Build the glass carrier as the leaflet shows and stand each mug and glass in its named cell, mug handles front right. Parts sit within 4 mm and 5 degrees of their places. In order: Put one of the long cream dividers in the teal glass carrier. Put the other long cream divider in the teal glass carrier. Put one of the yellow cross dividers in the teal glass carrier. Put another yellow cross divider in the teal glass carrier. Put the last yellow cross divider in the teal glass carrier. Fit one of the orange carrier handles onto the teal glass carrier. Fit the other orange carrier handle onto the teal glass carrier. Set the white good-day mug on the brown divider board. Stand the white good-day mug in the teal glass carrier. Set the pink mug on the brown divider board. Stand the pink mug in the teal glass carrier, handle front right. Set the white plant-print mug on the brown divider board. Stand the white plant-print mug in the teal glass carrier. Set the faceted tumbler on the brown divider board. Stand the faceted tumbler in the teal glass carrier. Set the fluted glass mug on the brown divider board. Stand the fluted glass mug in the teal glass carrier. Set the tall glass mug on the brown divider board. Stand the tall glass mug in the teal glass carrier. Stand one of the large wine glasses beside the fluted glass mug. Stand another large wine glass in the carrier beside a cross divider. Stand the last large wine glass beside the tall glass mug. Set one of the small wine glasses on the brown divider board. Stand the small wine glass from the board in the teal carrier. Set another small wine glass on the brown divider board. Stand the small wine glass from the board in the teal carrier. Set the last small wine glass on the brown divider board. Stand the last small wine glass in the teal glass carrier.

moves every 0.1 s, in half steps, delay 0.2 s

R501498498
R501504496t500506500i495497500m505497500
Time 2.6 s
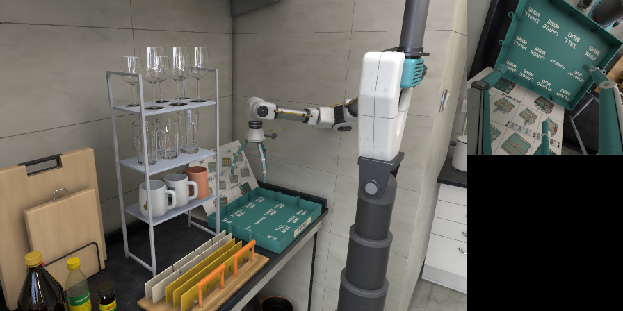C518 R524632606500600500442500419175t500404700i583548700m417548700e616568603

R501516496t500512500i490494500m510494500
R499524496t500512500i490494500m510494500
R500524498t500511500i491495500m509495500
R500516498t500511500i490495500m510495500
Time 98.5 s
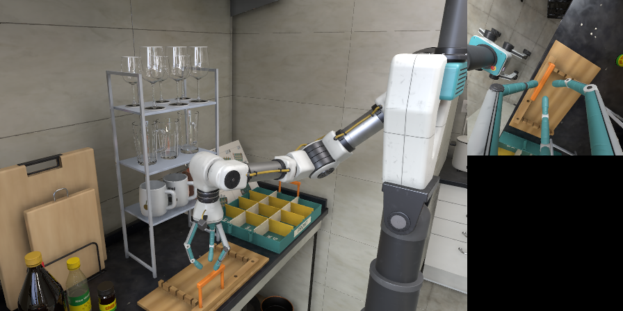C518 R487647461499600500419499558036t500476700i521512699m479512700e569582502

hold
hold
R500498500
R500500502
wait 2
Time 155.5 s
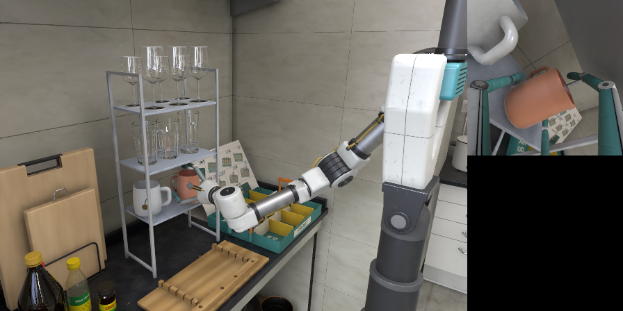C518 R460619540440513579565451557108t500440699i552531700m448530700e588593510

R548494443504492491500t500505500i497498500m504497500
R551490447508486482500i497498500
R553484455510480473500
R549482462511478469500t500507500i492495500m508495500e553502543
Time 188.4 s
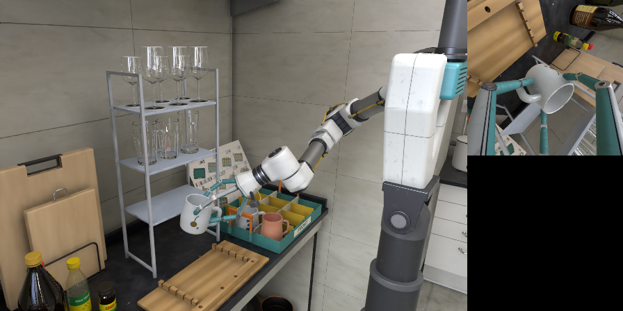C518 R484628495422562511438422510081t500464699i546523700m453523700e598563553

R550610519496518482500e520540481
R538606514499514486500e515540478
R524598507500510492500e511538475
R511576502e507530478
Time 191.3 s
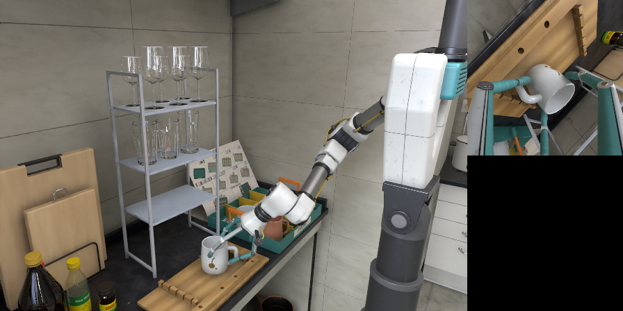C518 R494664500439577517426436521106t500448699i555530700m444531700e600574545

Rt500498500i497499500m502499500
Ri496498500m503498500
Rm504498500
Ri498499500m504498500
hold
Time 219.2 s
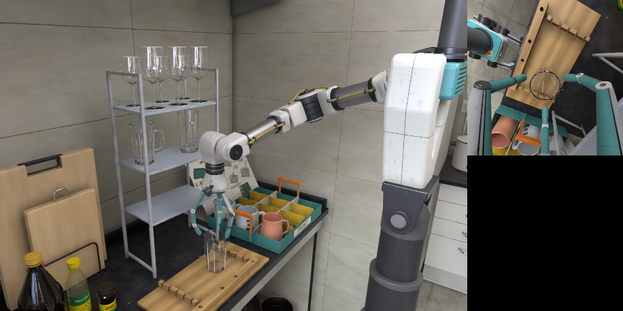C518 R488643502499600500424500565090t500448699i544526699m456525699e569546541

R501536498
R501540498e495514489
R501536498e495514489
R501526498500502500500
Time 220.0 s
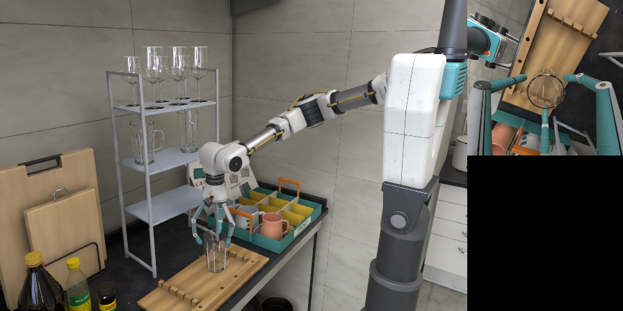C518 R489652502500600500424500565090t500448699i544526699m456525699e568550538

Rt500505500i496498500m504497500
Rt500505500i496497500m504497500
Rt500505500i496497500m504497500
R501498498t500505500i496497500m504498500
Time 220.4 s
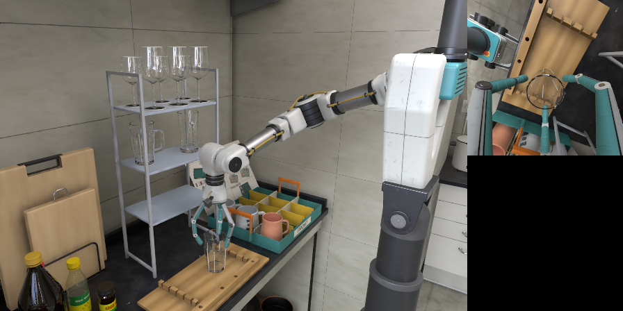C518 R489652502500600500424500565081t500453699i541524699m459523699e568550538

Rt500505500i496498500m504498500
Rt500505500i496498500m504498500
Rt500505500i496498500m504498500
Rt500505499i493496499m507496499
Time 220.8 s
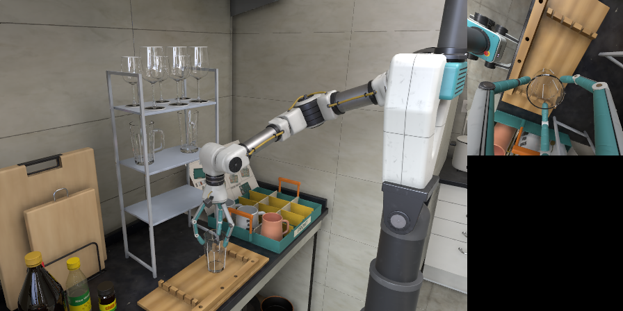C518 R489652502500600500424500565071t500459699i537521700m463521699e568550538

Rt500516496i478488495m522487495
Rt500528493i464480489m536479489
Rt500531492i460477487m540477487
Rt500529493
Rm540476487
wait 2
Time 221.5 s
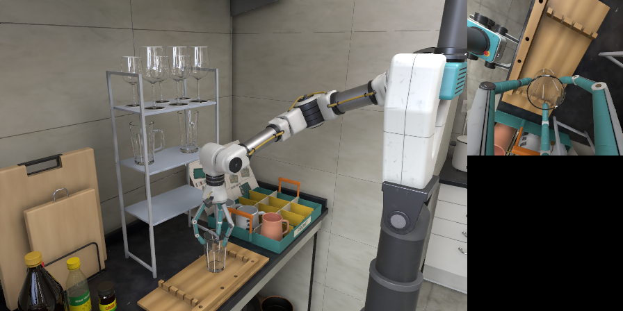C518 R489653502500600500424500565067t500462698i535520699m465521699e568550538

R501476496
R501452498
R504418507
R514398523
R528398551e534440558
R545410578i460479488
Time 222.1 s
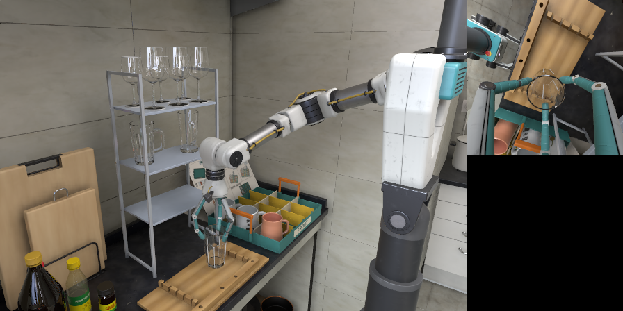C518 R489641504499600500424500565067t500462698i535520699m465521699e570545543

R554424598
R557430604500498498500
R558434606
R560438607e574456554
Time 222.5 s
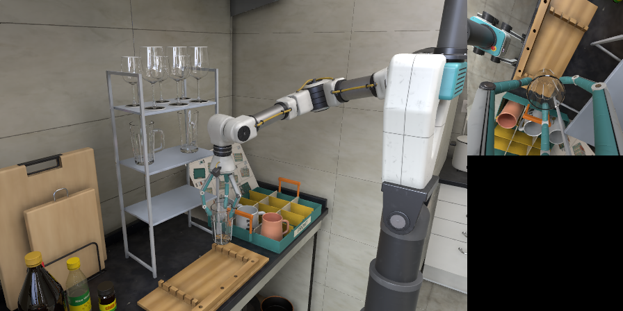C518 R498627519499600500424500565067t500462698i535521699m464521699e581536555

R561448609e582460551
R562456613e582466544
R564472614e583478538
R564484616e582484532
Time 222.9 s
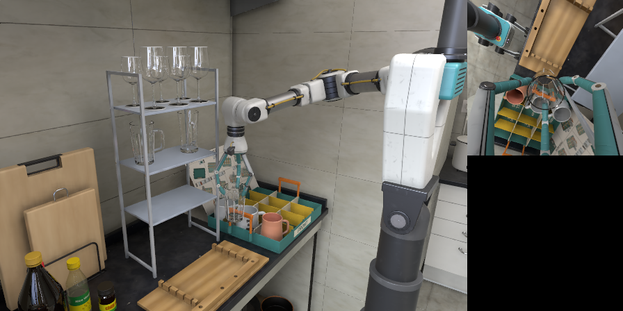C518 R508618539500600499424500565067t500462698i535521699m464521699e596529564

R564500616e574492526
R564510616e571500520
R564522616e563504516
R564528614502500500500e562508512
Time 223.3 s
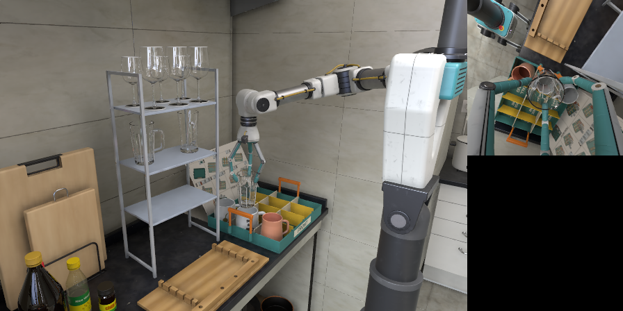C518 R520618561500600499424500565067t500462698i535521699m464521699e610527570

R563534612e551510508
R561538609m541478487e545512506
R547554586e523520501
R532570556e507532496
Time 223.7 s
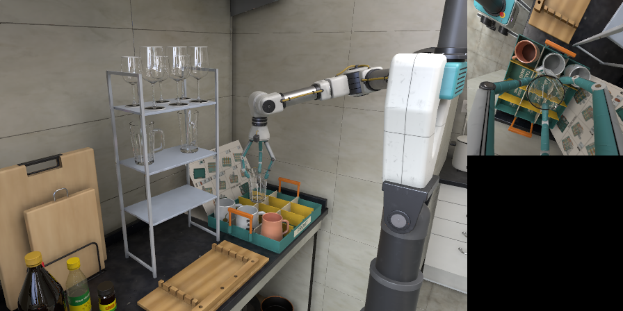C518 R529623579500600499424500565067t500462698i535521699m464521699e620529571

R517566527e497530495
R506550509
R502524500
hold
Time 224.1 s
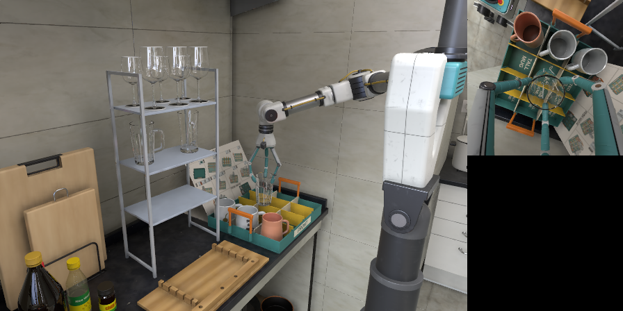C518 R535635589500600499424501565067t500462698i535521699m464521699e620533571

hold
hold
R499506494
R498520492
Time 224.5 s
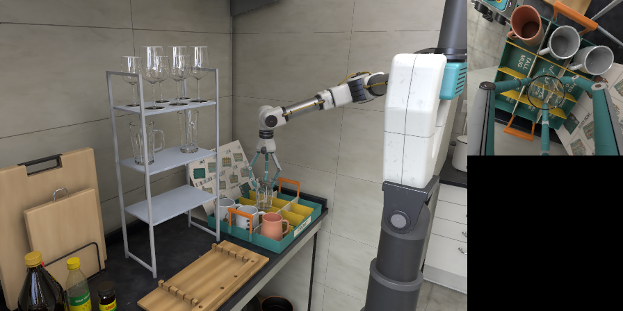C518 R535638589500600500424500565067t500462698i535521699m464521699e620534571

R498534492
R499542494
R501548496
R501548496
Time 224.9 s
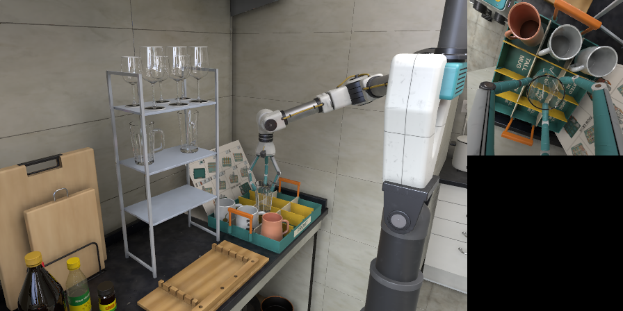C518 R534643589500600500424500565067t500462698i535521699m464521699e618537570

R499538496
R501530496
R501522498
R501518498
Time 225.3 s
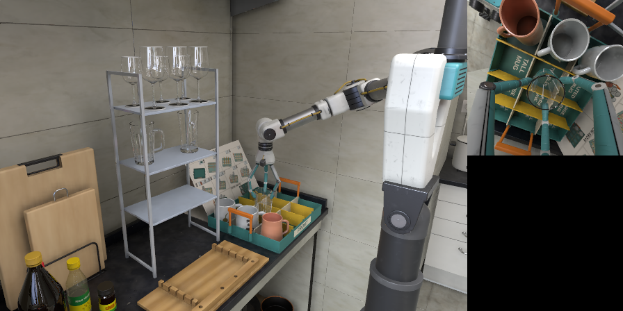C518 R534652589500600500424500565067t500462698i535521699m464521699e616541568

hold
R499504496t500521496i470484492m531483491
Rt500507499i489495498m511494498
Rt500499500i501500500m499500500
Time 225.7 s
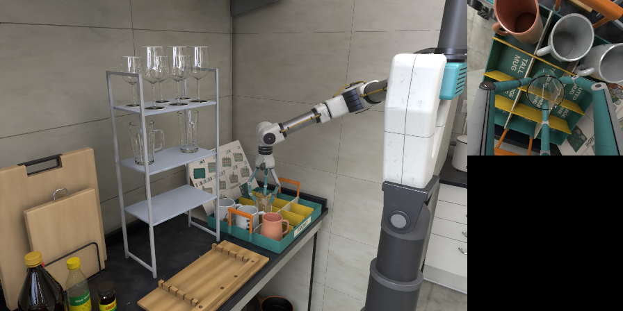C518 R534654589500600500424500565068t500462698i535521699m464521699e616543568

Rt500499500i501501500m499501500
Rt500499500i502501500m499501500
R501498498t500499500i502501500m499501500
Rt500494500i505503500m496503500
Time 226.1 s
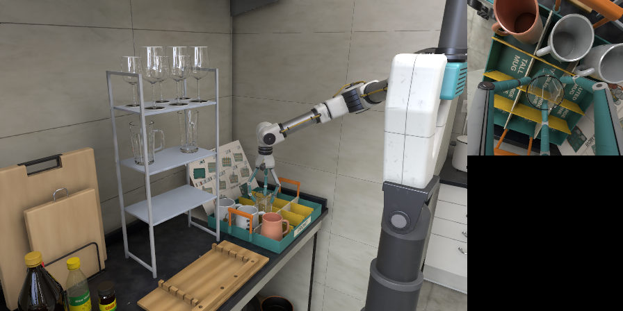C518 R534655589500600500424500565073t500459698i537522699m462522699e616543568

Rt500490500i506503500m494504500
Rt500491501m496503500
Rt500496501m498501500
Rt500500501
hold
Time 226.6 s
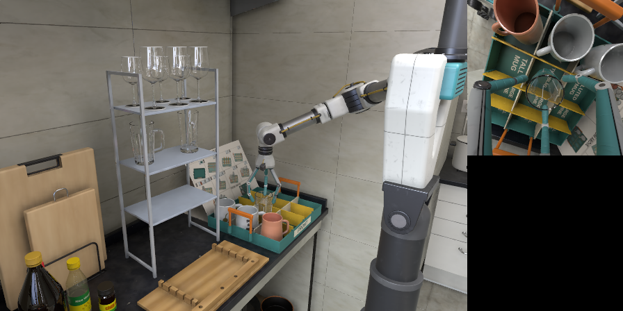C518 R535655589500600500424500565088t500449699i543525699m457526699e616543568

hold
R501478496e501486504
R501456496t500503500i498499500m502498500e508476508
R496426491500498502500t500505500i494496500m506496500e517464512
R493406481501498504500t500515498i482489498m518489498e524460515
R478398458505494511500t500501500i501500500m500500501e532458515
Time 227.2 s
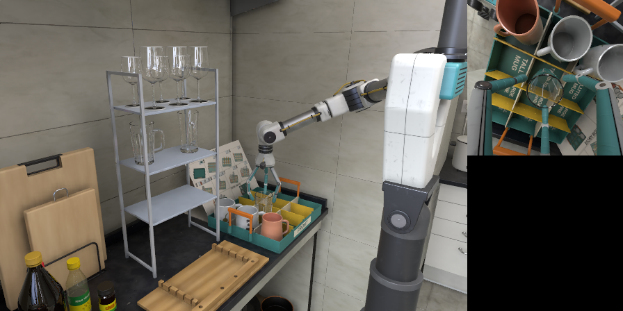C518 R534650589500600500424500565085t500451700i542525699m457525699e617539569

R468406434510492516500t500496501
R457416412511490522500t500492501m491506501
R451422405512490524500
R448426401512488524500
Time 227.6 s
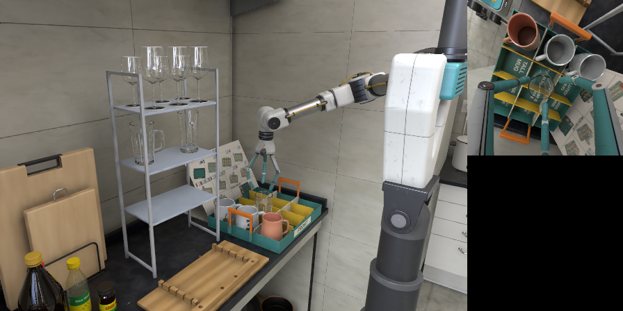C518 R530634581493600504422492562079t500454700i540523699m460523700e623533571

R448426403512488524500
R448428401512488524500e496492501
R448428401512488526500e492494500
R448428401512488526500e485494499
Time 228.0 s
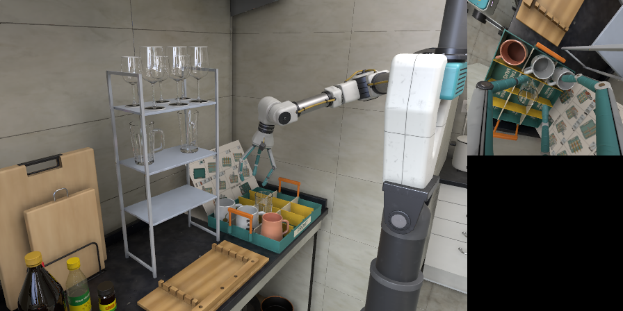C518 R520621565478597510420476555082t500452700i541524699m459524700e624532572

R448428403512488526500e479500497
R448428403514488525500e472502496
R448430403514488525500e466506494
R448430403514488525500e457502492
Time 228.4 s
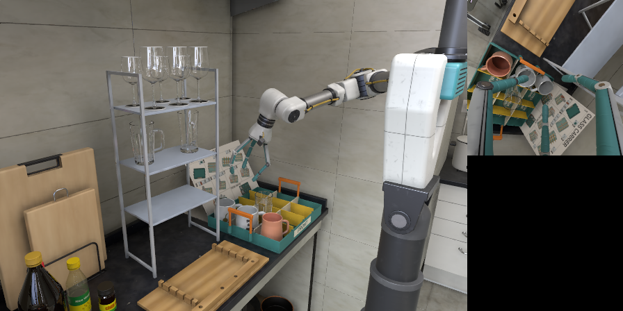C518 R508606547460590516422457545082t500452700i541524699m459524700e620531571

R446428404512488524500
R442428409512488524500
R433428415512488526500
R425430425512488526500
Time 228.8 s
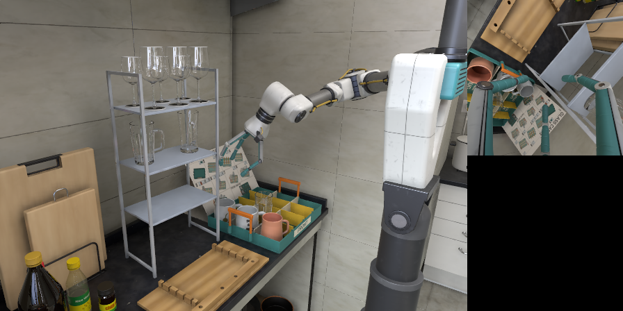C518 R499595532448583520426444537082t500452700i541524699m459524700e610531569

R416432433512488526500e433496477
R409434443514490523500
R405436453514490523500
R406440460511490522500
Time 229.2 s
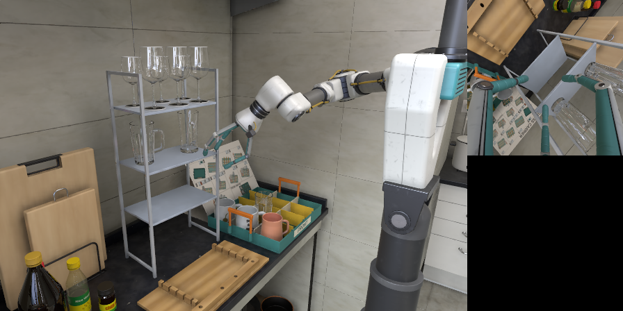C518 R485582520434572521433431527082t500452700i541524699m459524700e597531565

R414446467509490520500
R437458476508492517500e467494483
R457472483
R479484491503498505500
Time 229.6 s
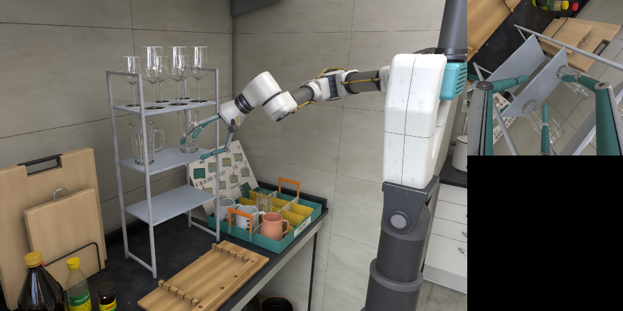C518 R468572513425562522441422519082t500452700i541524699m459524700e587530560

hold
hold
hold
R488502482
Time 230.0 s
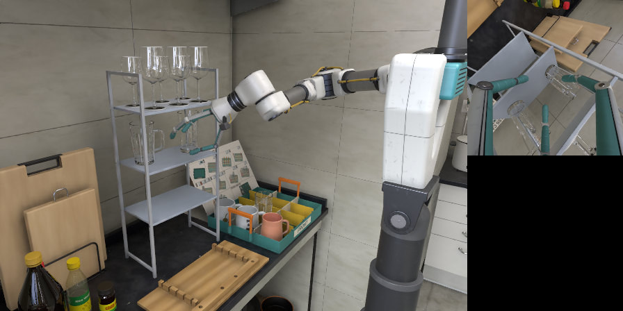C518 R464569512423559522443420516082t500452700i541524699m459524700e585530559

R471504472500498500500
R453510474500498498500
R442514491
R440518506e473504480
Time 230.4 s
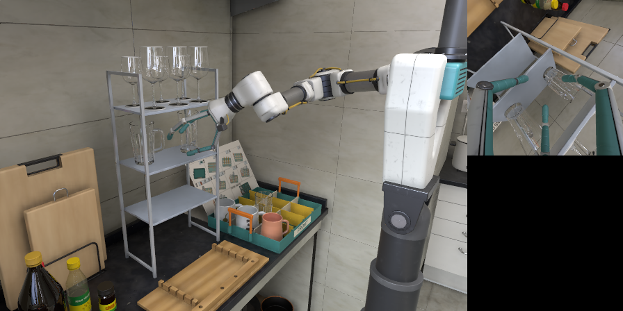C518 R459570509423560521443420516082t500452700i541524699m459524700e581530556

R438520515e475502481
R439518519
R441518518
R446514515
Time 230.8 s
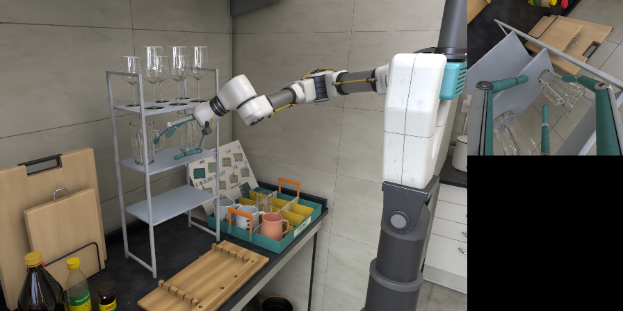C518 R448574511423560521442420516082t500452700i541524699m459524700e575531552

R453510511
R459508508
R460506505
R462506505e479498482
